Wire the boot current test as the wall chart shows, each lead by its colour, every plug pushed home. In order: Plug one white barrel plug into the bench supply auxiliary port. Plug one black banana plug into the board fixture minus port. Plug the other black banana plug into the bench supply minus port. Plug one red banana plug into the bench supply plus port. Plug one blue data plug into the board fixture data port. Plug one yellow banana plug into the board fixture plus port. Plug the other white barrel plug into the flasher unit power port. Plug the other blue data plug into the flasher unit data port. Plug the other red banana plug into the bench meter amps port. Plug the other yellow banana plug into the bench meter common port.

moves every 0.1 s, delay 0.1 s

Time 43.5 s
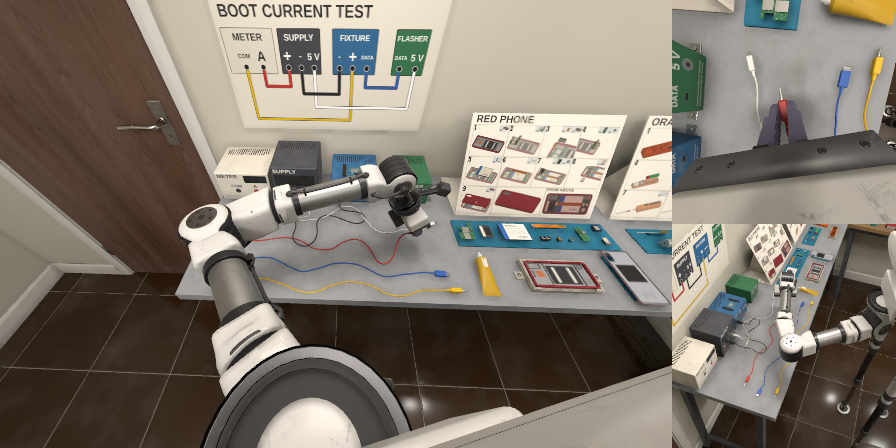C549 R553634358542589514534499406011e444591321

R444501511500482501500
R444501511500481501500
R444501511500481501500e472498468
R444501511500482500500e474497467
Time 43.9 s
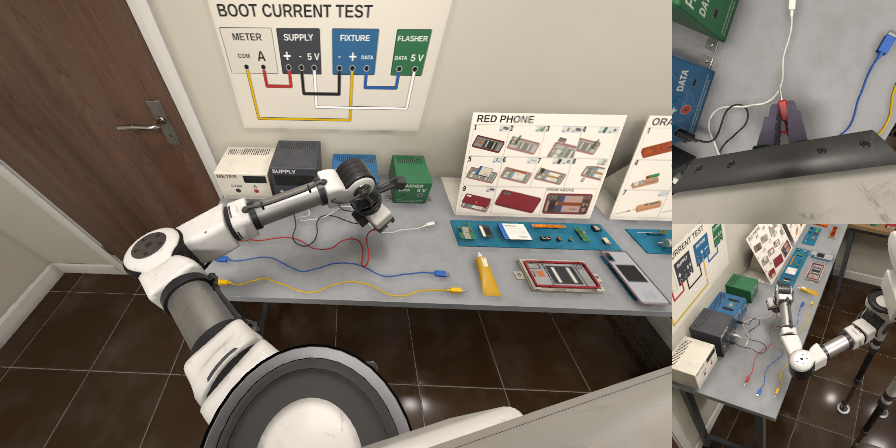C549 R529634363536590526558500418011e429591307

R444501511500482500500e476497467
R443501511500481500500
R443501511500481501500
R443500511500481501500
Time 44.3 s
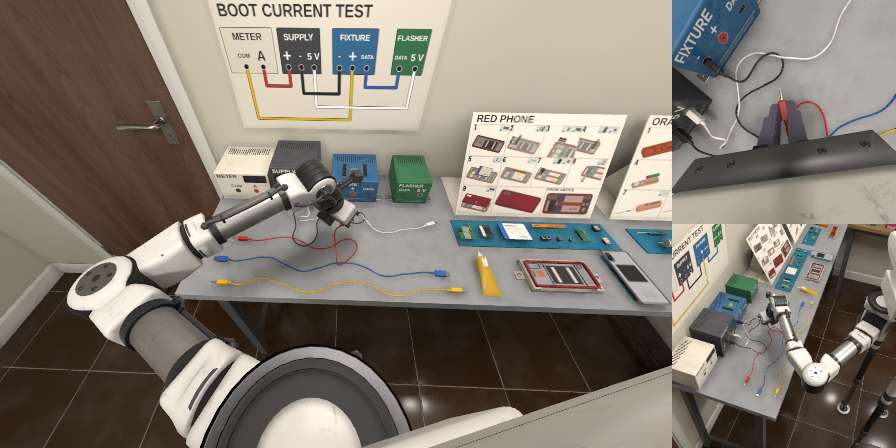C549 R506634368528590534578499437011e418591293

R443500511500481501500e487498473
R443501510500482500500e488497473
R443501510500482500500e490496476
R444501511500481500500
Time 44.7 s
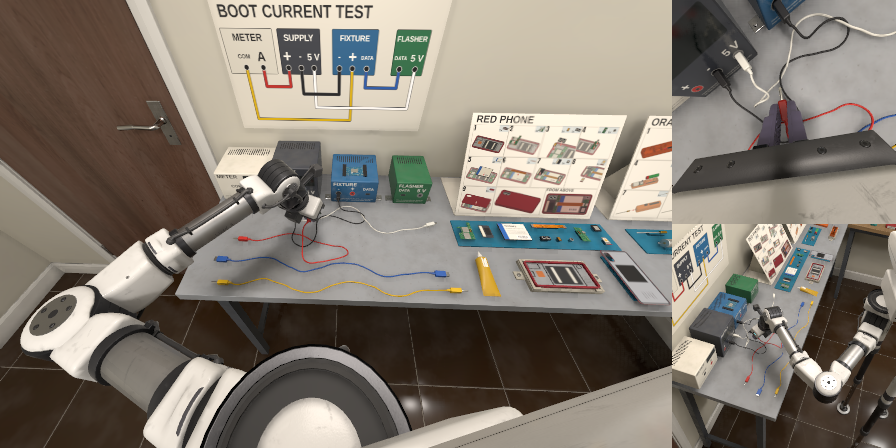C549 R481635373518590540592499460011e412591281

R447503514500481501500
R452507517500483501500
R468511523500485501500
R485514528500487500500e507502519
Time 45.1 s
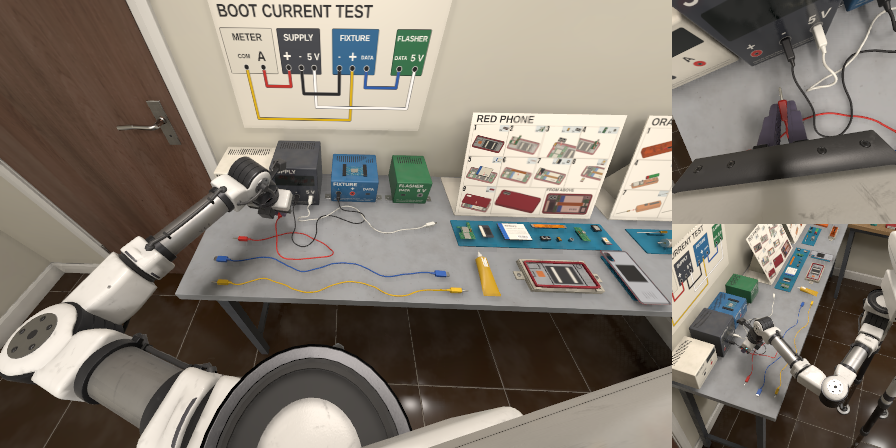C549 R460637380506590543599500485011e410591275

R497511527500492500500
R501505522500496501500
R502501512
hold
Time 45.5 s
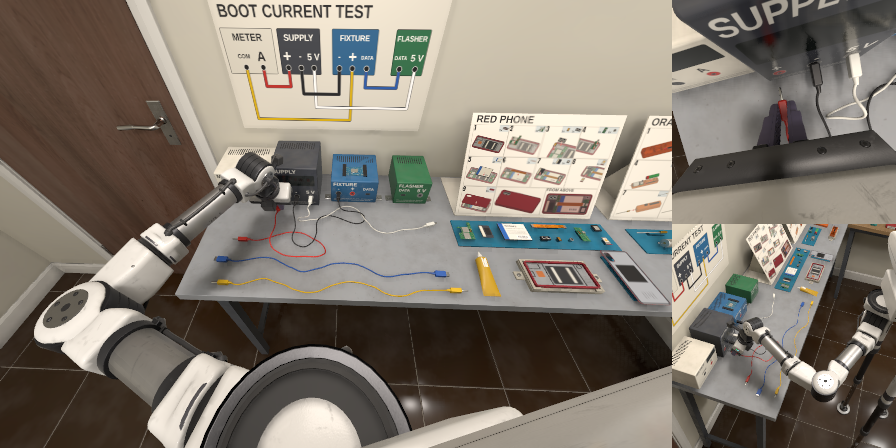C549 R458641390501590543600500496011e414592283

hold
R500500500
hold
R502500503500500499500
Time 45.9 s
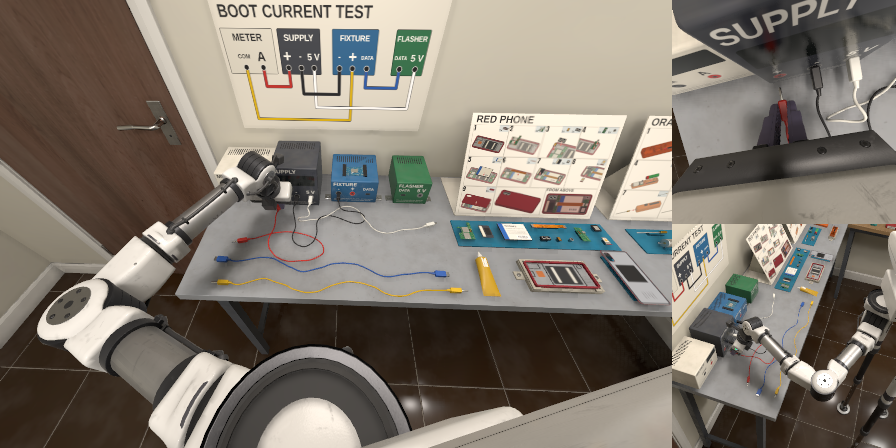C549 R458640390501590543600501496011e414592284

R504500506501500498500
R503500507
R501500507
R500500506
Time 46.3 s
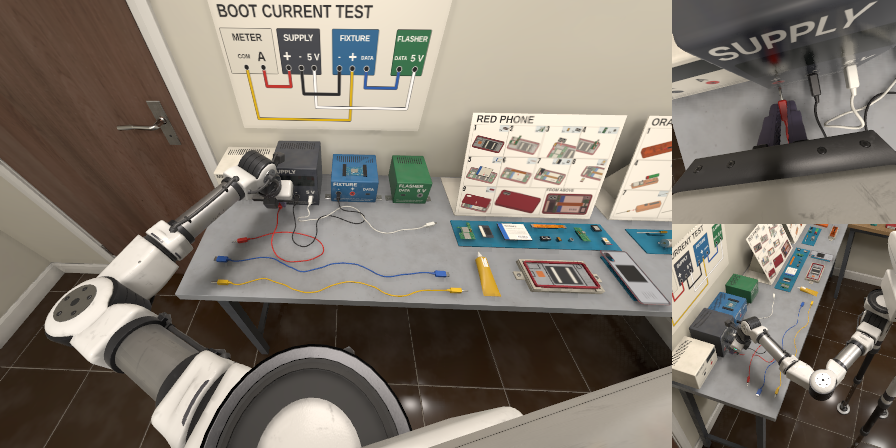C549 R459641392503590544600499496011e415593285

R500500505
R500500505
R500500505
R500500503
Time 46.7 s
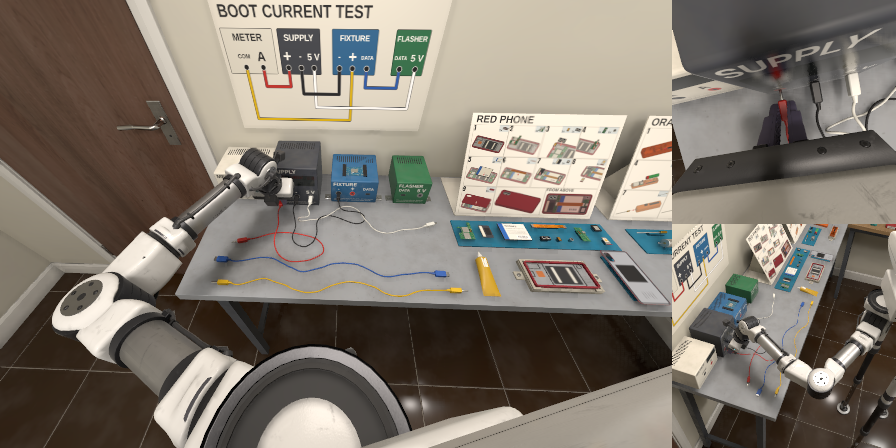C549 R460641395503590544600499496011e416593287

hold
hold
R500500504
R500500507
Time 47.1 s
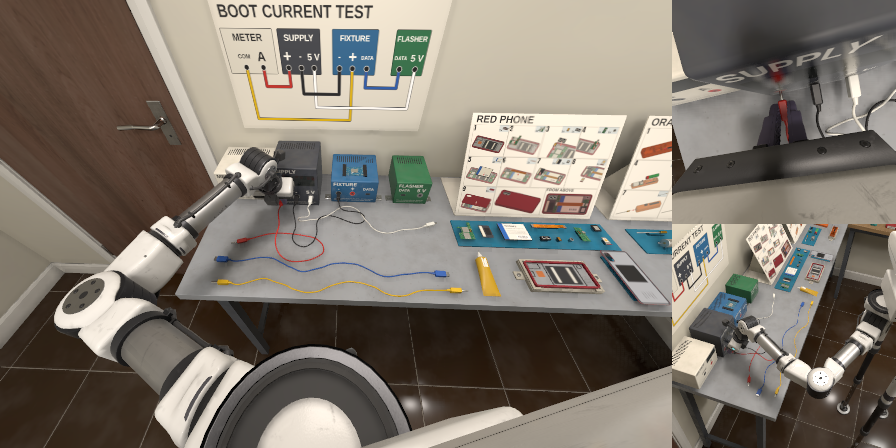C549 R460641395503590544600499496011e416593288

R500500508
R500500508
R500500509
R500500510
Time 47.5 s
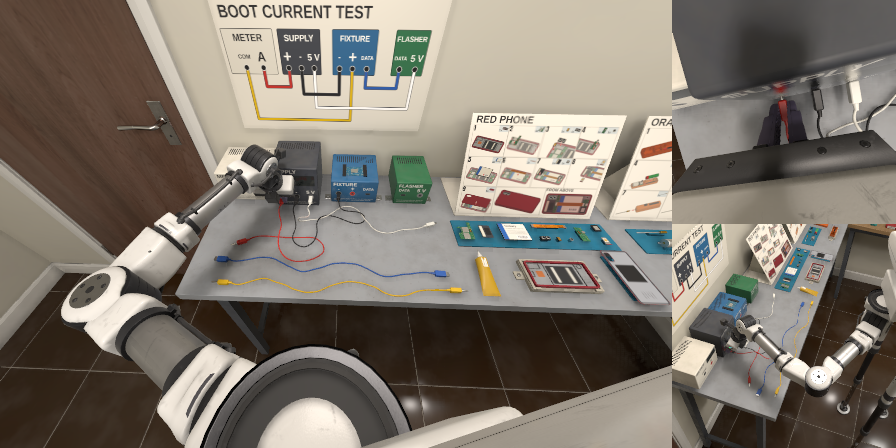C549 R460641397503590543600499496011e417593290

R500500509
hold
hold
R500500502
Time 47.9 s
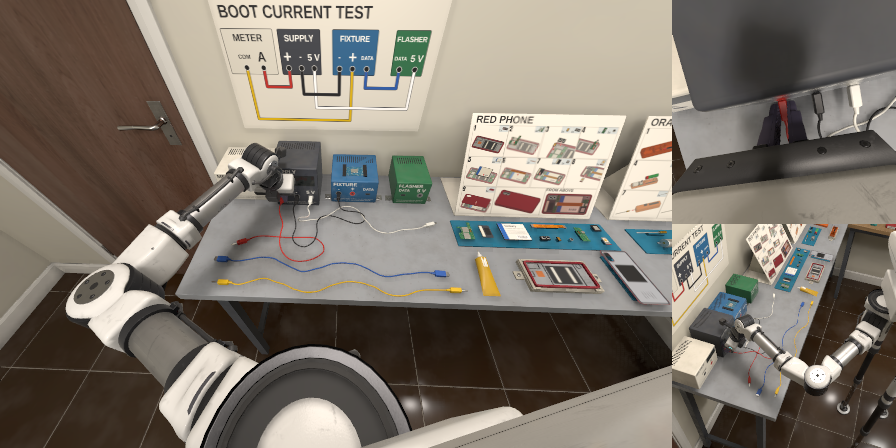C549 R460641399503590542600499496011e418593291

R500500499e497498495
R500500498
hold
hold
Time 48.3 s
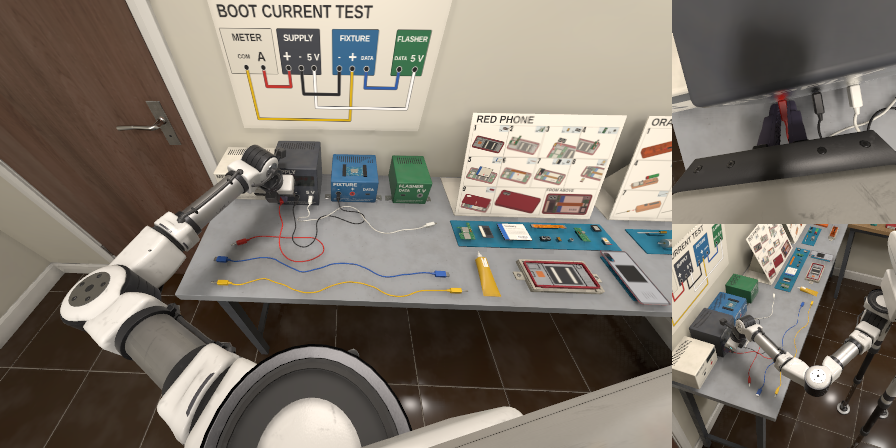C549 R460641398503590544600499496011e417592290

R500500499500500499513
hold
hold
hold
hold
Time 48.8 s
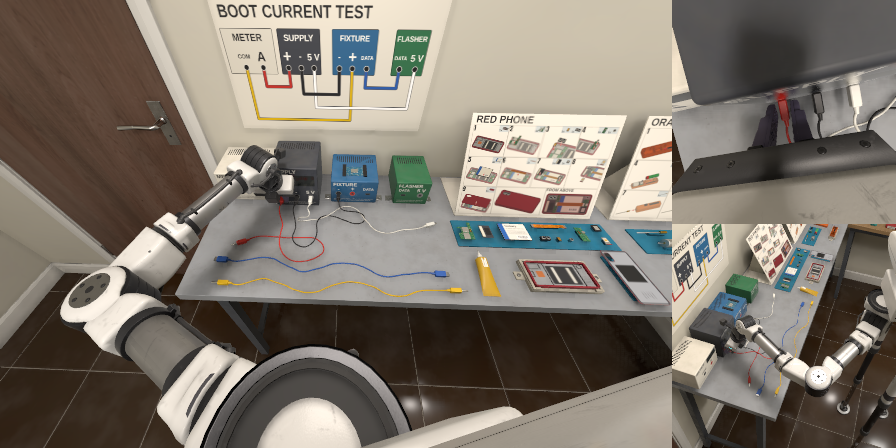C549 R460641398503590544600498496024e417593289

hold
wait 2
R500492492
R500484485500499501500
R498478482500494501500
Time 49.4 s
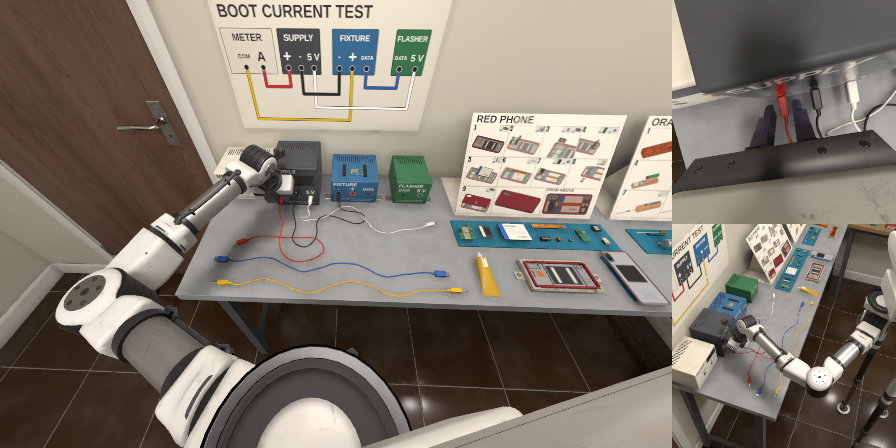C549 R460639395503590544600498496024e416592288

R498478482500488500504
R496479483500484500500e496485495
R495481482499482500500
R491484480499481500500
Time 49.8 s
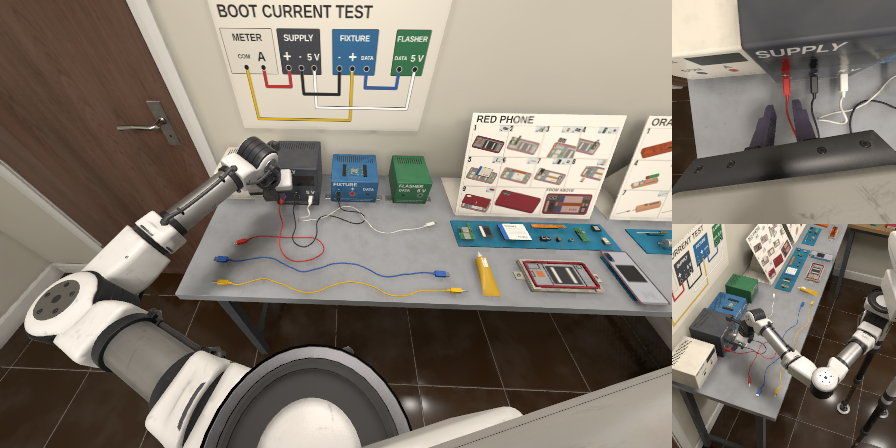C549 R458629388495590544599499514024e414587285

R487489479500481500500
R483494479500481500500
R481498479500481500500e495494488
R481501480500481500500e496496489
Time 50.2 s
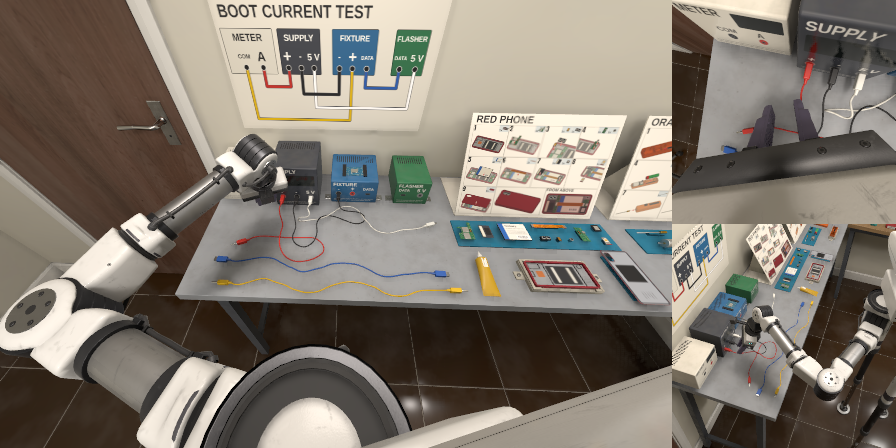C549 R452625379483590541591498541028e412585280

R480503480500481501500e496500489
R479504480500481500500e497502489
R479506480499481500500e497501490
R479505480499481500500
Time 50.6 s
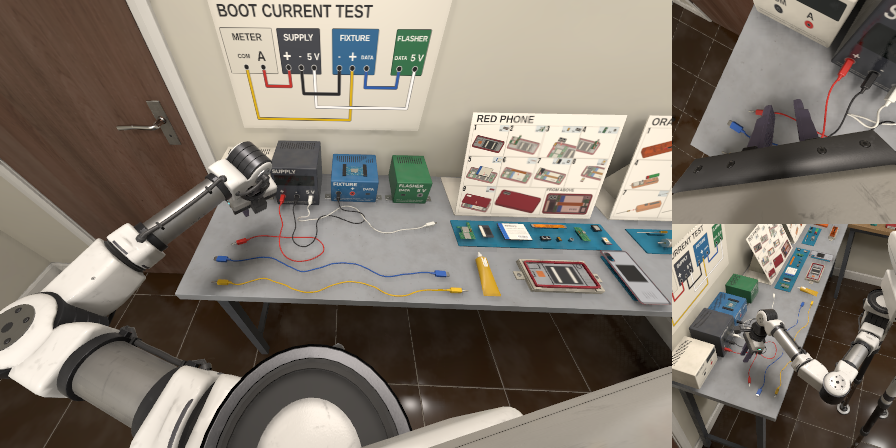C549 R443627371472590534576498565028e410585275

R480506480500481501500
R480505480500481500500
R481506479499481500500
R481507479499480500500e498503491
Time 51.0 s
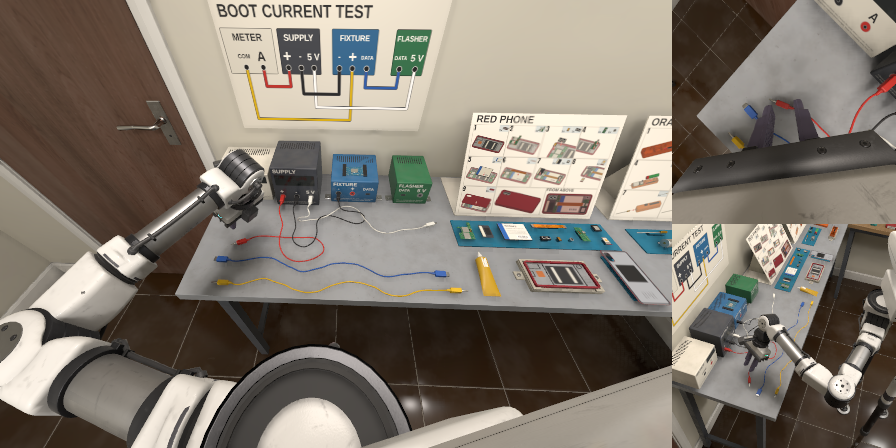C549 R435629362464590525555499584028e409585270

R482508479500480501500e497493490
R482509479500481501500e496486488
R484509479500482500500e497482490
R486509480500482500500e498485492
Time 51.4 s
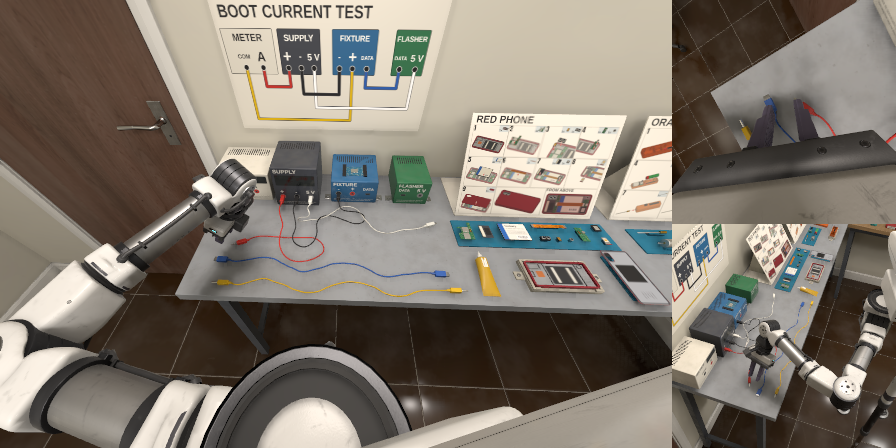C549 R427633354458590513529499596028e407584266

R488509482499484500500e498491493
R493506489499490500500
R497502496
hold
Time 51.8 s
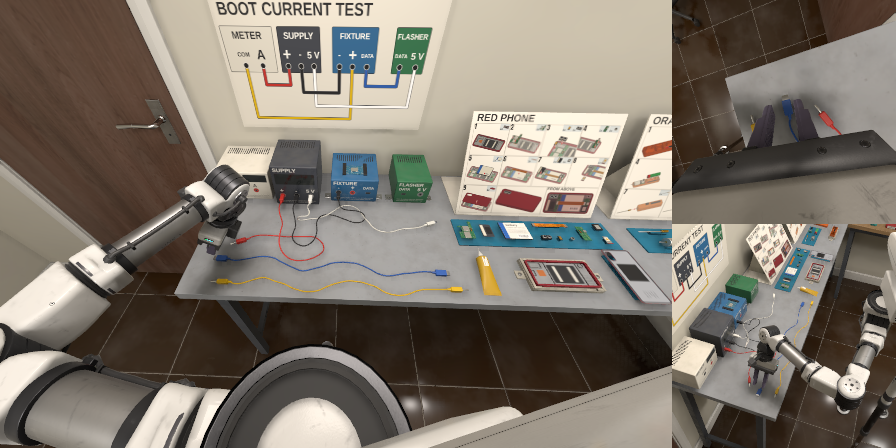C549 R423635348456590505510500599028e407578263

hold
R500511500501499499500
R500521500501498499500
R499526500501497500500
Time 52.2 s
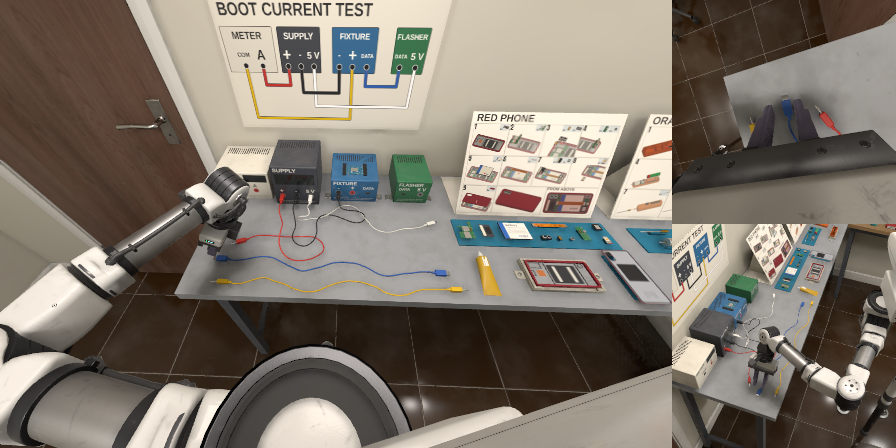C549 R423637347457590505509499600028e407580263

R500524500501497500500
R500521500e501508501
R500516500
R500509500
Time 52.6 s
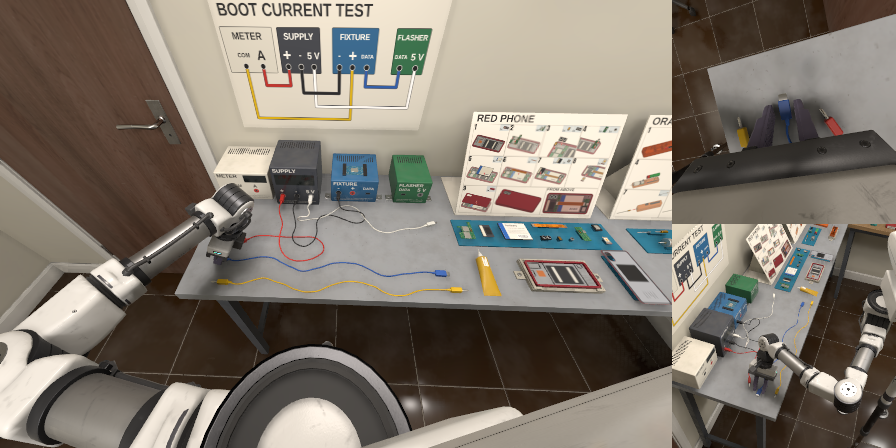C549 R423648347457590504506499600028e407586263

hold
hold
R499500500500500500472
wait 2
R500500500
hold
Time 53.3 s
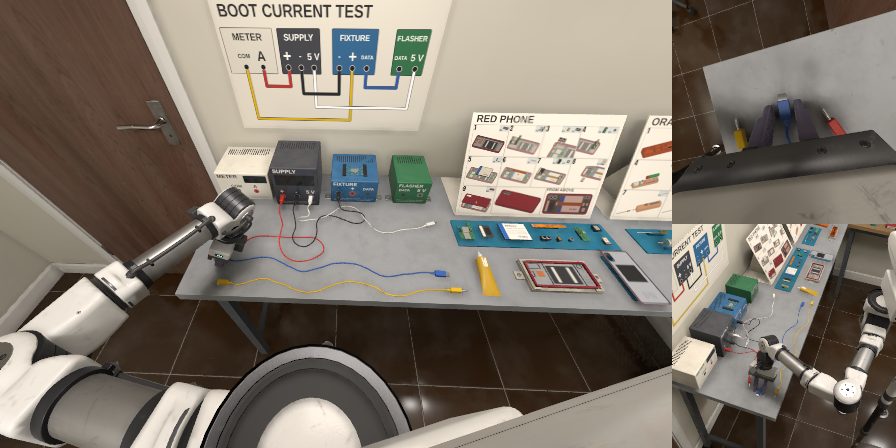C549 R423649347457590504506499600016e407587263

hold
hold
hold
R500490500500501500500
R502479501500504500500
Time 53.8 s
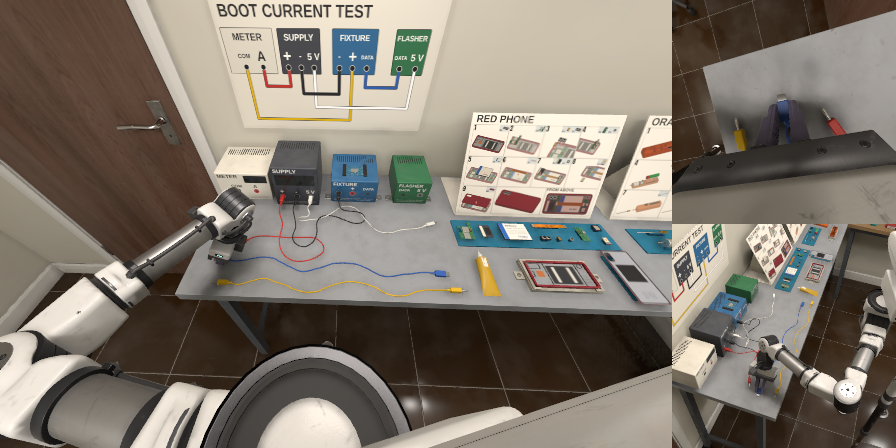C549 R423649347457590504506499600015e407587263

R509470503500509500500
R519467506500513500500e500480504
R533474511500517500500e502482513
R545485515500519500500e504491520
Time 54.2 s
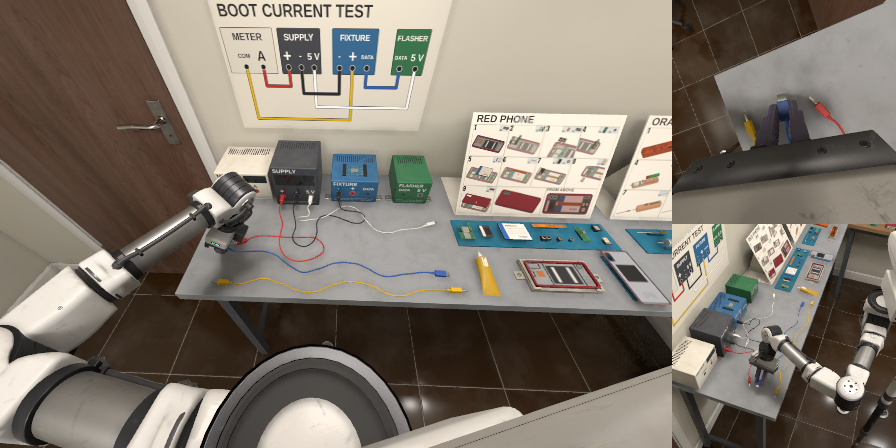C549 R428636349458590511521498598015e407581263

R552494516500520500500e506497527
R553499516500520500500e507500531
R553502516499519500500e510500533
R553501517499519500500e512500534
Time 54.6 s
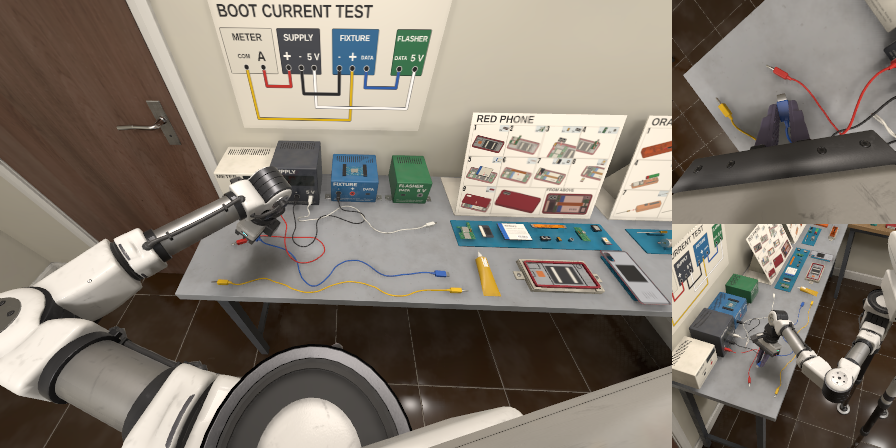C549 R450634356462590522548499588015e409579274

R554501516500520500500e514500534
R554501516500520500500e515500534
R554501516500520500500e517500534
R554501516500520499500e519500533
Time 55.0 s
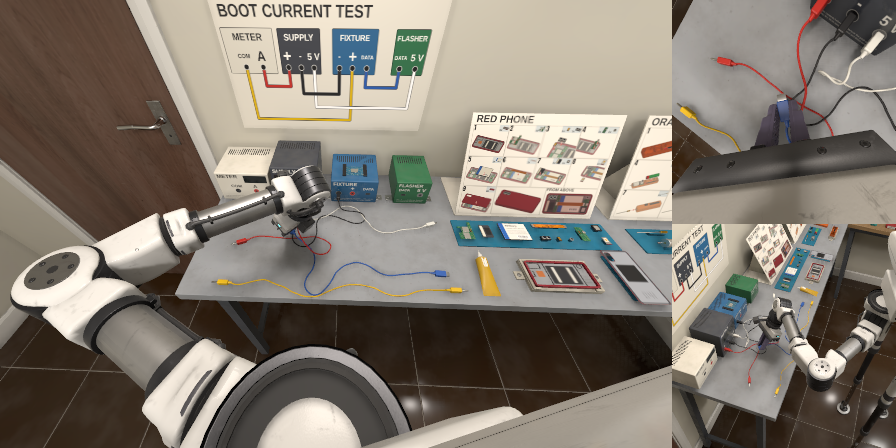C549 R473634362469590531571500570015e415578289

R554501516500520499500
R554501516500519500500
R554501515500519500500e525502532
R554501515500520500500e526500530
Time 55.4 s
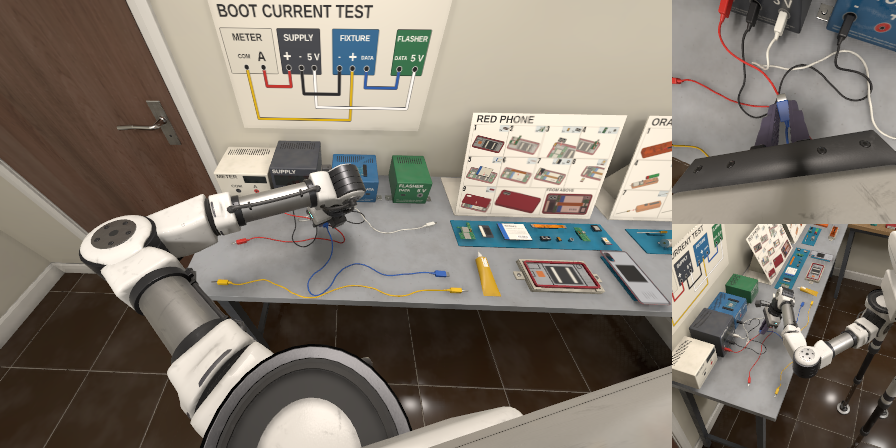C549 R496635368480590539588500547015e424579303

R554501516500520500500e527498529
R552502518500520500500e529501527
R546505525500519500500e526502523
R537508532501519500500e522504518
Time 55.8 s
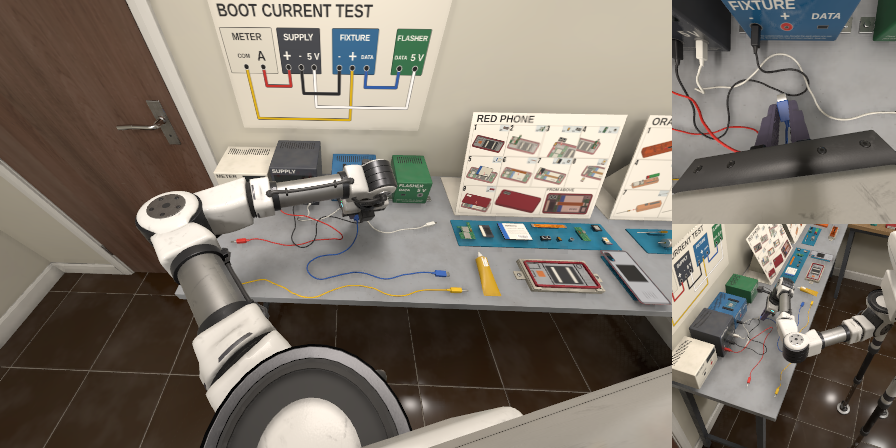C549 R519635375491590543598500519015e436579316

R522510535501517499500e515505511
R508509535500514499500
R501506530500508500500
R500504522501504500500
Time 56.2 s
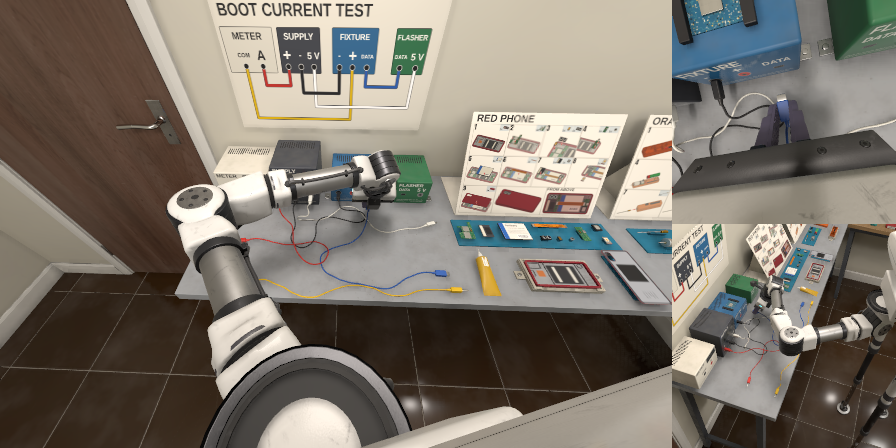C549 R527639390501590543600500497015e444580322

R500501513
hold
hold
hold
R501501503500499499500
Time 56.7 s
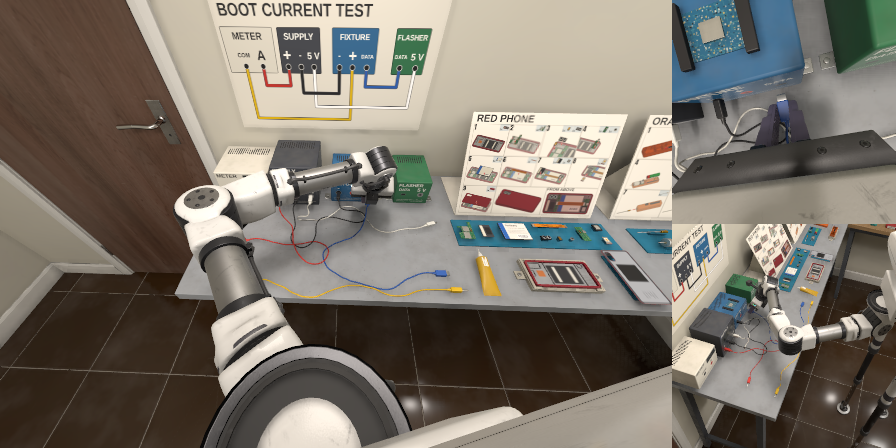C549 R527640394502590544600500495015e446581323

R503501505499499498500
R502500506
R501500506
R500500505
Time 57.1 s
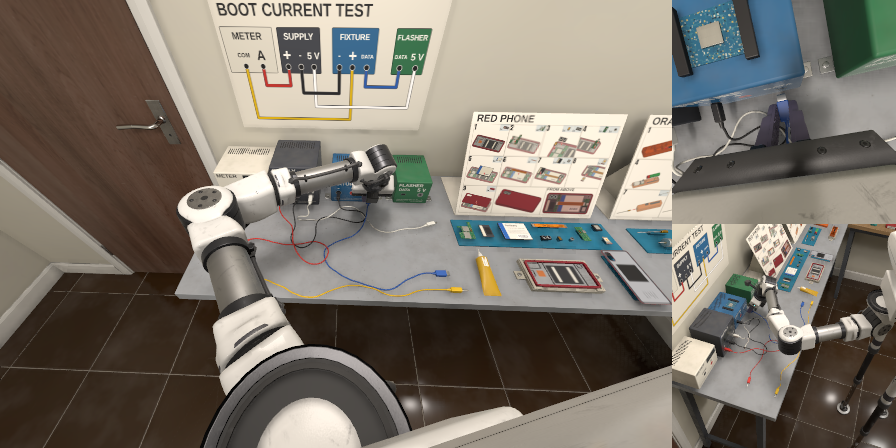C549 R528640396503590544600498496015e447582324

R500500505
R500500506
R501500506
R500500506501500500500
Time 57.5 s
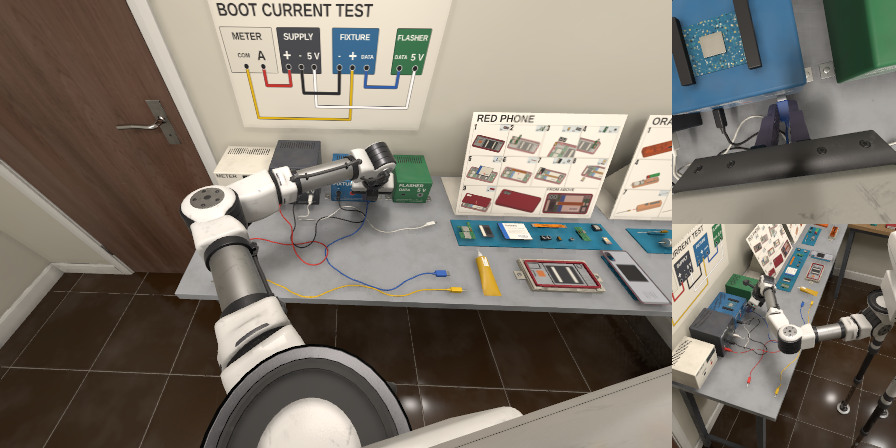C549 R528640398503590543600498496015e448582324

hold
hold
R499500505
R499500507
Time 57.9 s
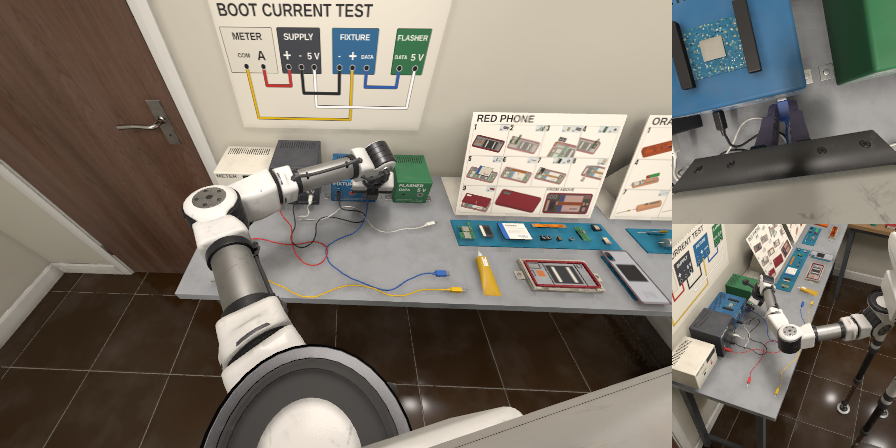C549 R528640399504590543600498495015e448582325

R500500509
R500500510
hold
R499500506
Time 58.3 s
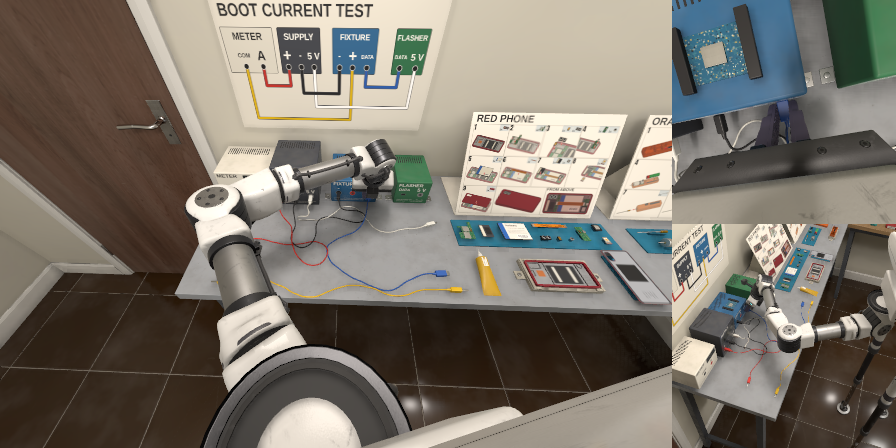C549 R528640400503590543600498495015e449583325

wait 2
R499500502e498496499
R499500499
R499500498
hold
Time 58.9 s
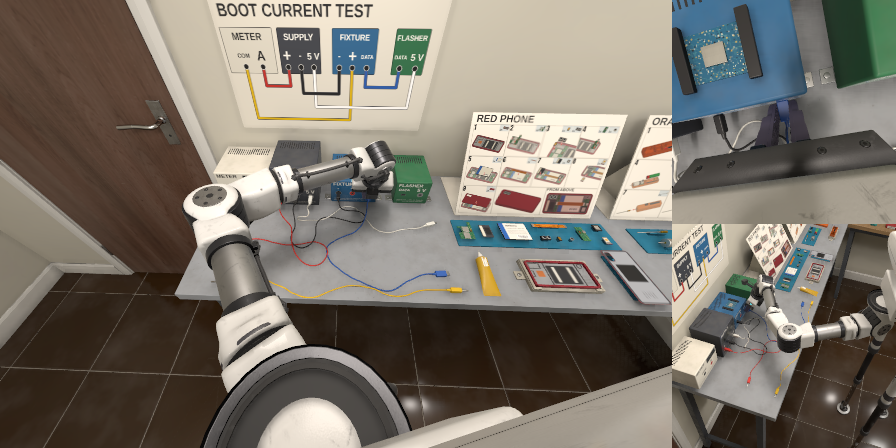C549 R528640399504590544600498495015e448582325

hold
R499500498499500500513
hold
hold
hold
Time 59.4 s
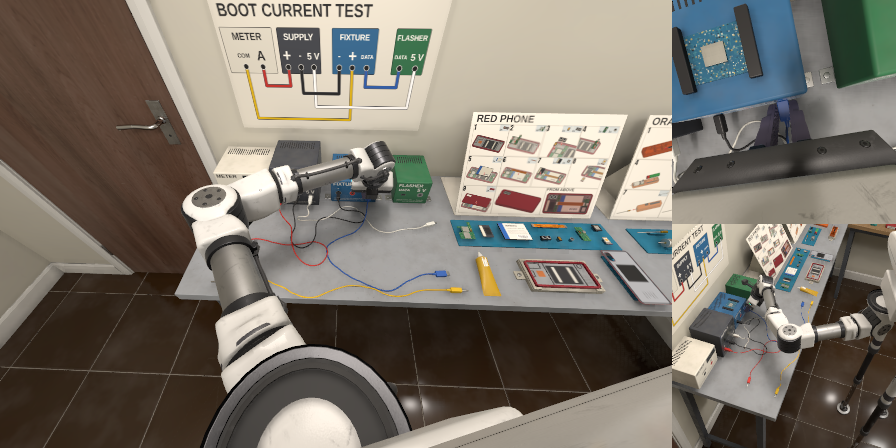C549 R528640399504590544600498495023e448582324

hold
hold
R500493493
R500484486
R500476480500505500500
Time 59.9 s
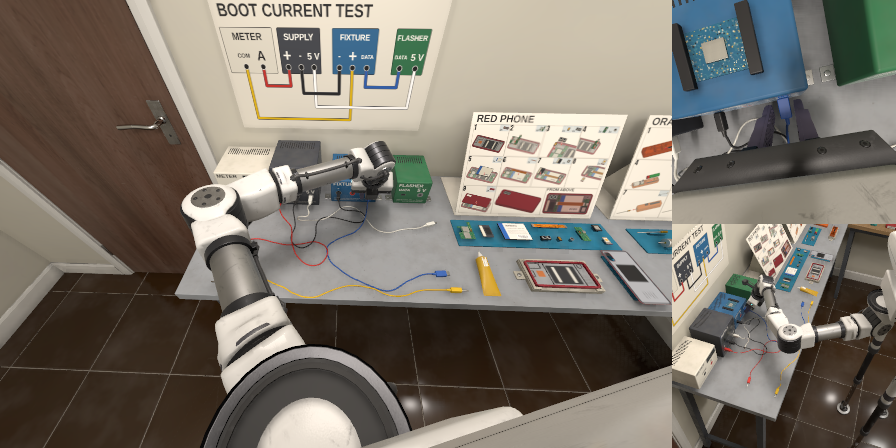C549 R528639398504590544600498495028e447582324

R501473478500511501496
R504474475500516501500e485485489
R509478473500518500500e487488490
R515485471500519500500e490492492
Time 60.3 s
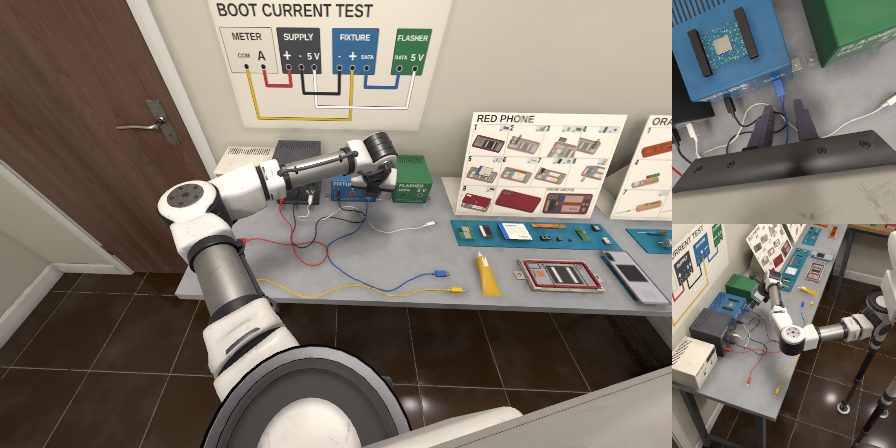C549 R529628389509590543598499482024e442576320

R521492470499519500500
R524499470499519500500
R525502470500519500500
R525503470500519500500e503502502
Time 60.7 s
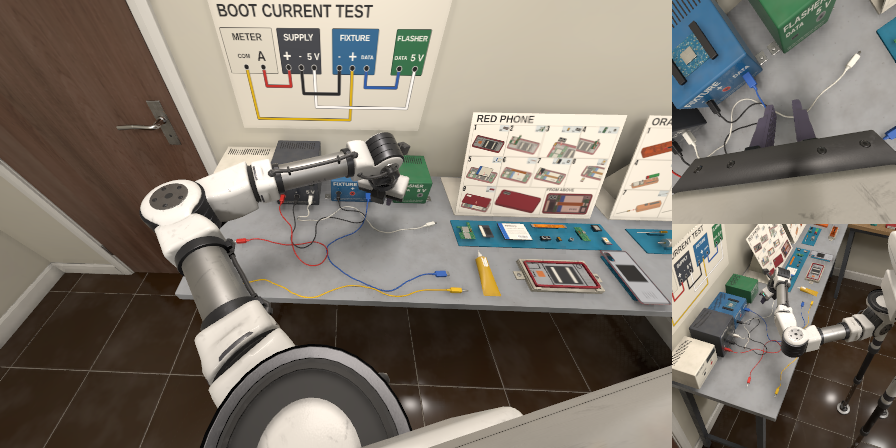C549 R536624376521590539589499455024e439575318

R526503470500519500500e506502504
R526504471499519500500e507504505
R526505470499519500500e506504505
R526505471500519500500
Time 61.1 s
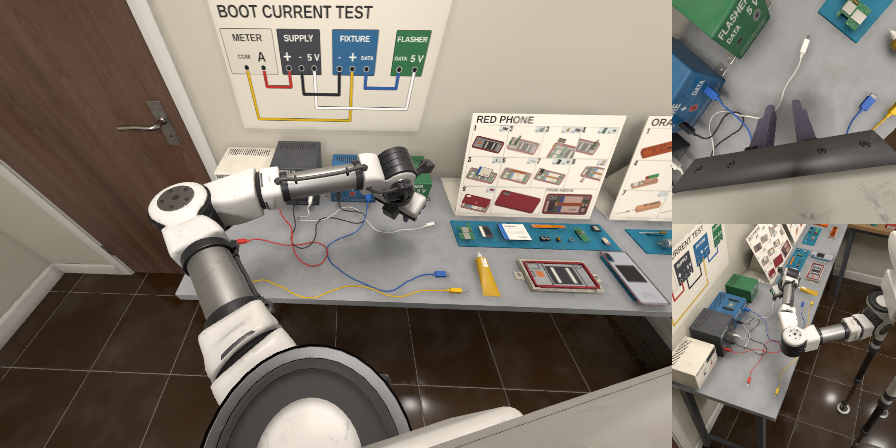C549 R547626363530590532573499432024e441577320

R526504470500519500500
R526504470500519500500
R525504470500519500500e513502509
R525504470500519500500
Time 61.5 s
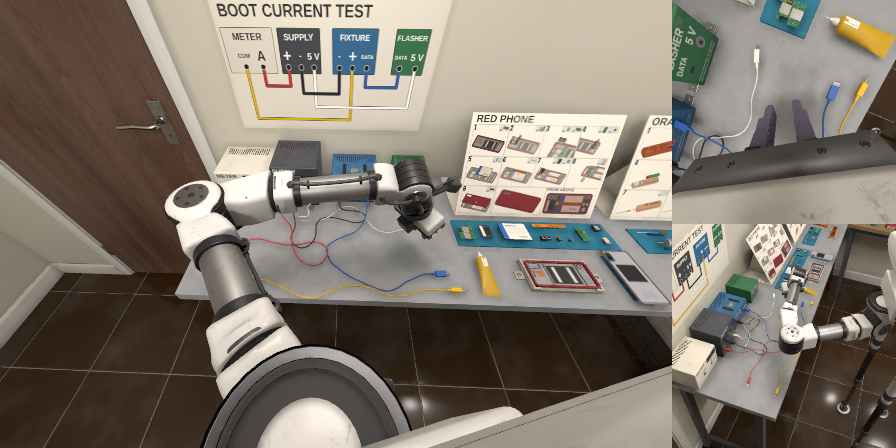C549 R558627350538590523552500414024e445579323

R524504470500519500500
R525506469500519500500
R524508470500519500500e519503510
R522509470500519500500
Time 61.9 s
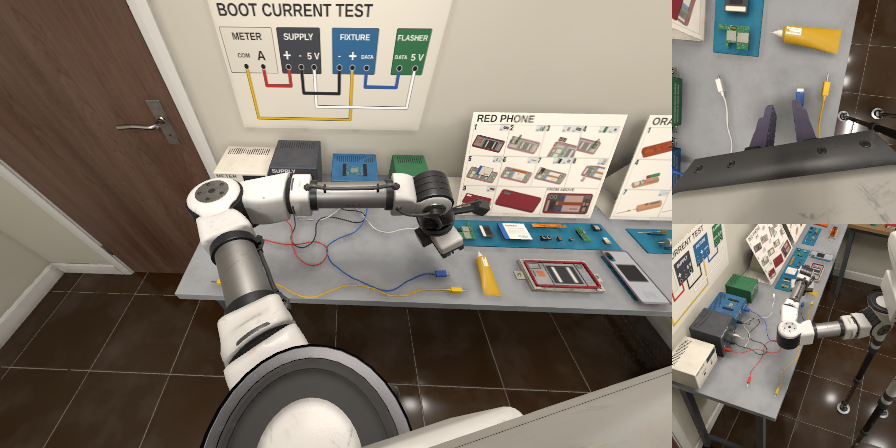C549 R568629337542590512526500403024e452580327

R520510471500518500500
R517511475499516500500
R513510481499512500500
R507506490500507500500
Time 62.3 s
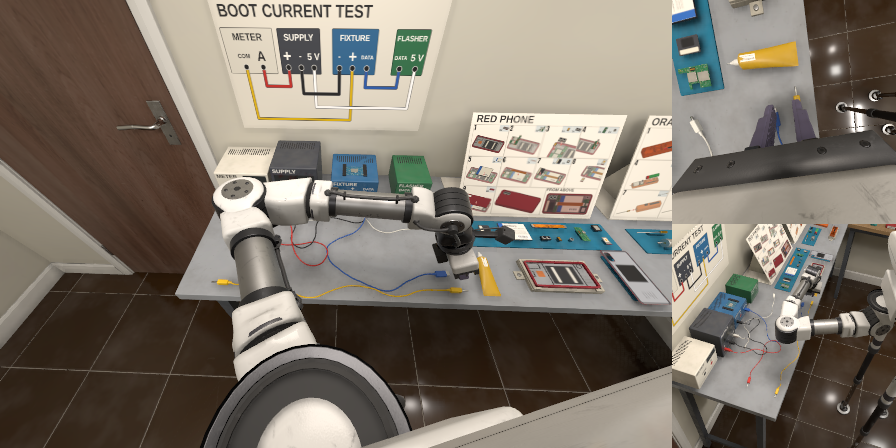C549 R577634325544590500500500400024e459583331

R502502496
hold
hold
R499510499500499500500
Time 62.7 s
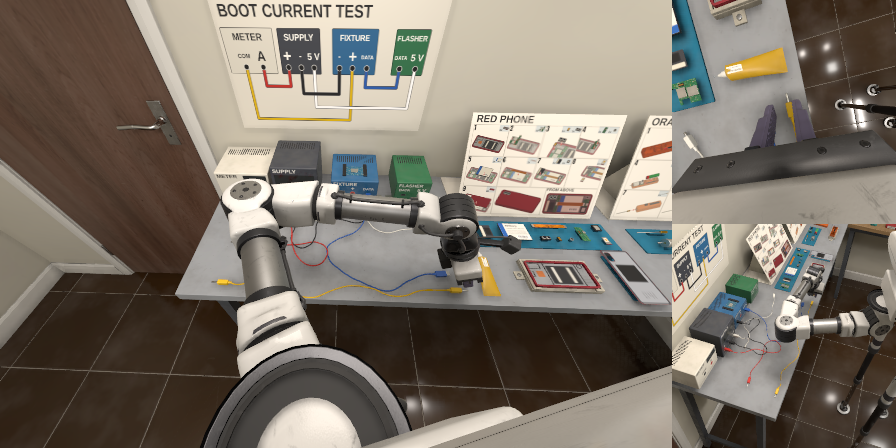C549 R578635322544590497494500400024e461584331

R498520498499498500500
R497525498499498499500e497511497
R497524498500498499500e497510497
R498520498
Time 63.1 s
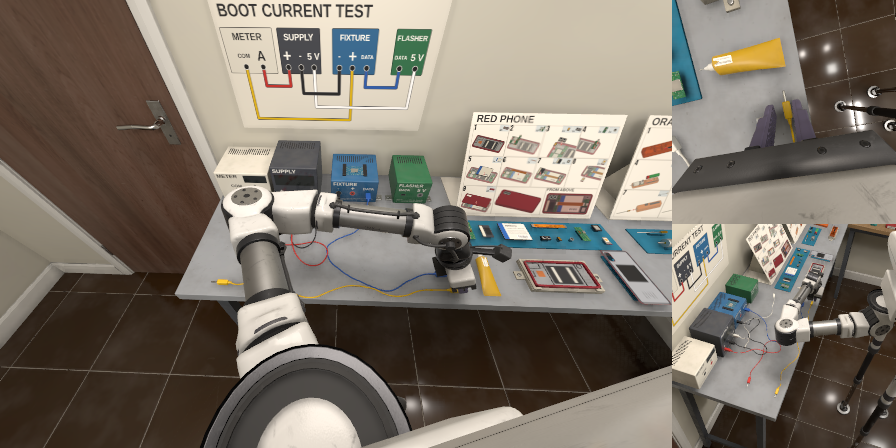C549 R577644322544590498496499400024e460589330

R499516499
R500509500
R500503500
hold
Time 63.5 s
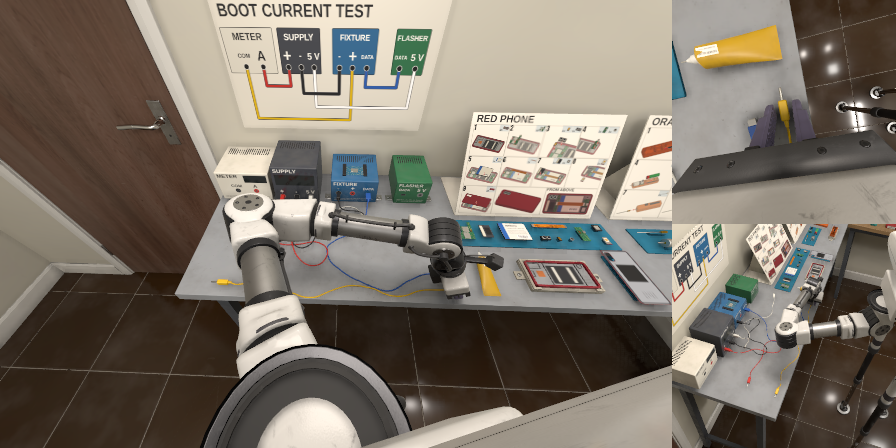C549 R577648321545589498497499400024e460591330

hold
R500500500499500500476
hold
hold
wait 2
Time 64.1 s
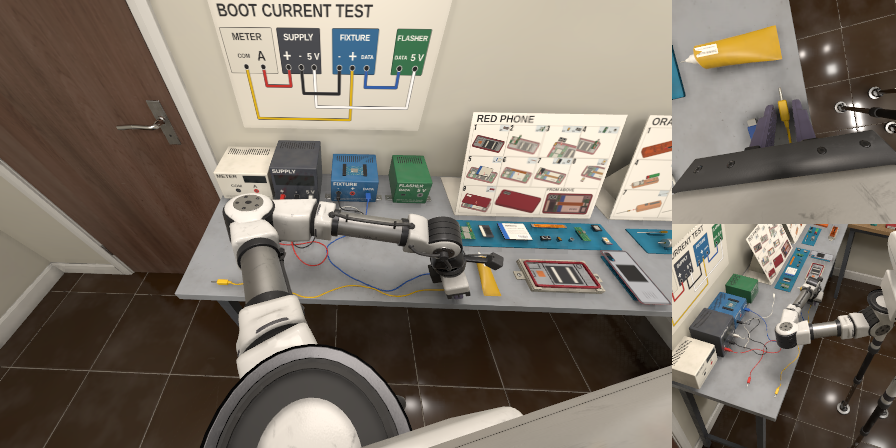C549 R577648321545589497497498400024e460591330

hold
hold
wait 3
R500491500500499500500
R499480502501496500500
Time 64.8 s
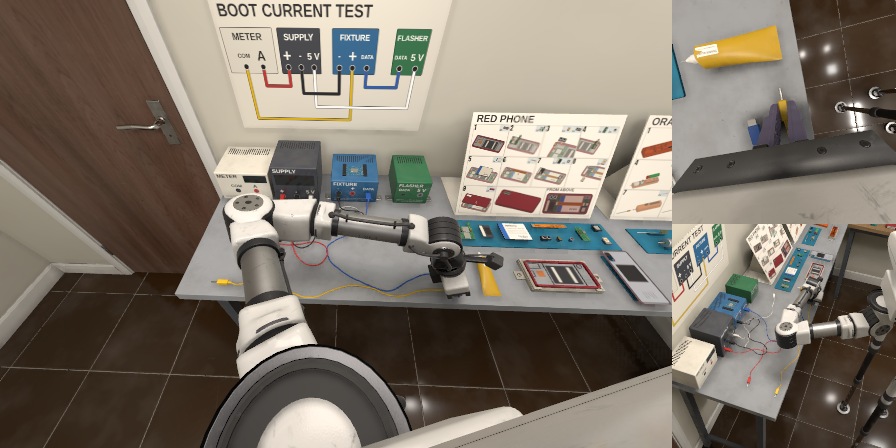C549 R577648321545589497497499400011e459591330

R496471507501490500500
R492469514500485500500e494480499
R486474523500482500500
R480482531500482500500
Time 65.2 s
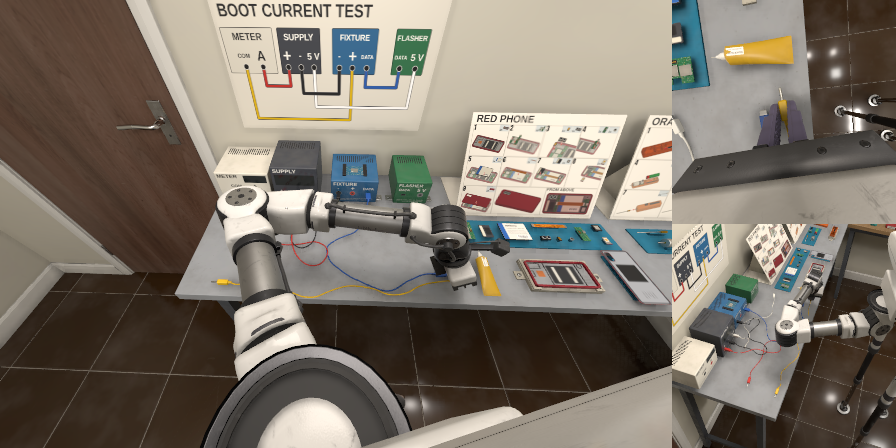C549 R575638324544589504510499401011e458586330

R477491536500481500500
R475497537500481500500
R475499537500481500500e482496490
R474500536500481500500
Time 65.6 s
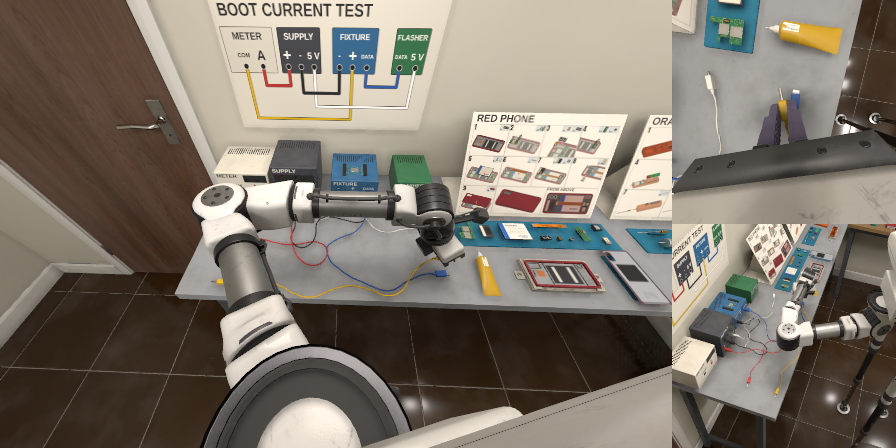C549 R566633339542590515537499407011e450583326

R471501534501481501500
R469501532501481501500
R467500530501481500500
R465501528500481500500e482497487
